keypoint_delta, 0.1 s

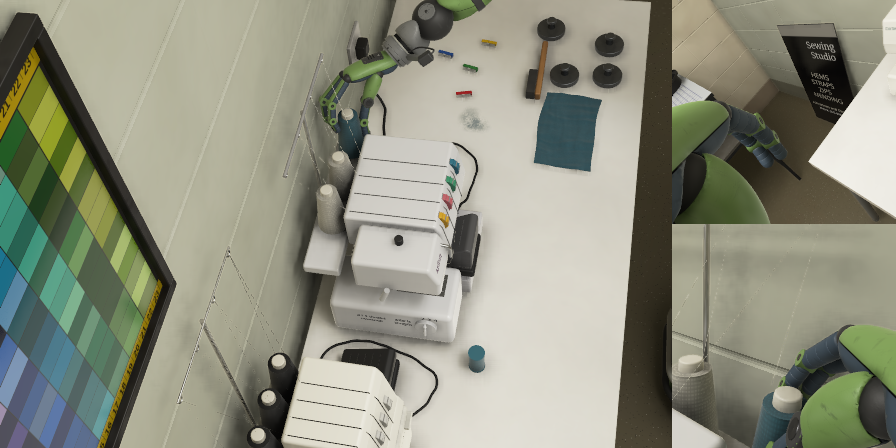R -165 1495 1236, -32 80 -51, -92 -39 -5, 44, tips 16 13 147, 23 72 144, 6 73 144. L 376 1282 605, 0 100 0, 66 0 75, 118, tips 15 27 141, 23 -110 144, 6 -110 144. Camera 1751, -11 82 56, 99 13 0

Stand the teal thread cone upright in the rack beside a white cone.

R500499500503501500495498501t500499500i500501500m500501500 L500500500500500500500500500
